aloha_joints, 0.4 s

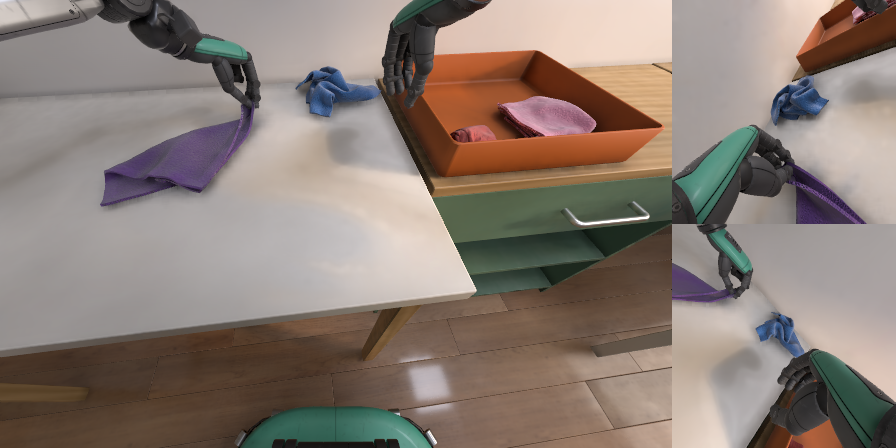R joints 113 41 -71 97 74 -80 32, 636 -105 907, -1 -1 -100, 93 37 -1, 30, tips 15 24 124, 21 69 125, 4 69 125, -12 70 121, -28 72 109. L joints -55 139 75 69 114 -46 -18, 745 182 836, 9 -8 -99, -78 62 -12, 0, tips 17 -46 122, 24 -56 126, 4 -49 123, -10 -43 56, -22 -42 51. Torso joints 81. Base. Head 0 32. Camera 245 0 1087, 59 0 -80, 0 -100 0
[-0.956, 2.424, 1.308, 1.198, 1.997, -0.796, -0.310, 0.00, 0.017, -0.046, 0.122, 0.024, -0.056, 0.126, 0.004, -0.049, 0.123, -0.010, -0.043, 0.056, -0.022, -0.042, 0.051, 1.980, 0.724, -1.233, 1.688, 1.290, -1.393, 0.564, 0.31, 0.015, 0.024, 0.124, 0.021, 0.069, 0.125, 0.004, 0.069, 0.125, -0.012, 0.070, 0.121, -0.028, 0.072, 0.109, 0.081, 0.000, 0.000, 0.000, -0.001, 0.559]

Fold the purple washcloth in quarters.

[-0.976, 2.487, 1.311, 1.117, 2.010, -0.811, -0.326, 0.00, 0.019, -0.071, 0.108, 0.019, -0.037, 0.117, 0.005, -0.038, 0.116, -0.010, -0.043, 0.055, -0.022, -0.042, 0.051, 1.979, 0.724, -1.233, 1.688, 1.291, -1.393, 0.564, 0.31, 0.015, 0.025, 0.124, 0.021, 0.069, 0.125, 0.004, 0.069, 0.125, -0.012, 0.070, 0.121, -0.028, 0.072, 0.109, 0.081, 0.000, 0.000, 0.000, -0.001, 0.559]
